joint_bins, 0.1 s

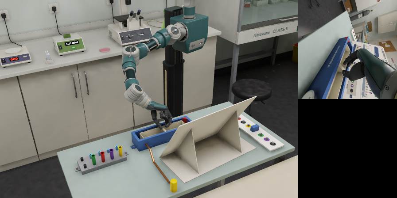R joints 43 83 -54 55 143 -69 -130, 485 -592 72, 52 -8 -85, 25 97 6, 16, tips 15 30 124, 24 60 126, 6 62 125, -10 43 56, -22 41 51. Torso joints 688. Base. Camera 1492 -1436 968, -70 52 -49, 62 79 -4

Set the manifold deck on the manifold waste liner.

132 131 131 131 123 124 135 94 128 127 128 128 129 128 128 129 128 128 127 130 128 127 130 128 128 128 128
